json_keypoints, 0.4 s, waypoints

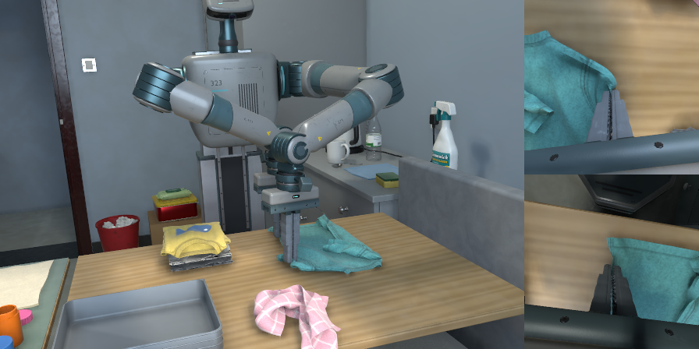R 446 46 18, 0 -5 -100, -7 100 -5, 4. L 637 25 25, 0 -5 -100, 27 -96 5, 3. Base. Camera 1679 -246 478, -95 20 -23, 21 98 -5
{"right": {"points": [445.8, 51.6, 138.0, 446.9, 33.9, 18.7, 445.3, 57.6, 17.6]}, "left": {"points": [636.5, 31.0, 145.2, 639.9, 14.4, 25.9, 633.8, 36.4, 24.8]}, "base": [0.0, 0.0, 0.000]}

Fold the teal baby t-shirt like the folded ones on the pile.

{"right": {"points": [443.6, 79.7, 150.8, 446.3, 47.5, 34.8, 444.9, 67.1, 31.0]}, "left": {"points": [632.9, 69.2, 173.3, 637.2, 34.8, 57.7, 632.5, 59.8, 53.0]}, "base": [0.0, 0.1, 0.000]}
